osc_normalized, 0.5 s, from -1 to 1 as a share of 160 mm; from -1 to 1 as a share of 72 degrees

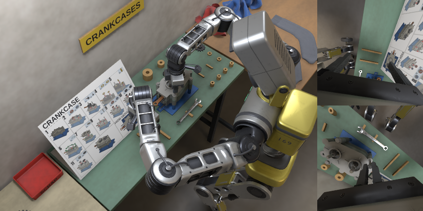R 404 7 164, 0 0 -100, -61 79 0, 12. L 407 247 192, 0 0 -100, 98 -19 0, 110. Base. Camera 40 769 1282, 28 -48 -83, -87 -50 0

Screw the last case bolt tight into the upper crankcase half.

[0.002, -0.002, -0.049, 0.000, 0.000, 0.000, 0.88, 0.000, 0.000, 0.000, 0.000, 0.000, 0.000, -1.00, 0.000, 0.000, 0.000]
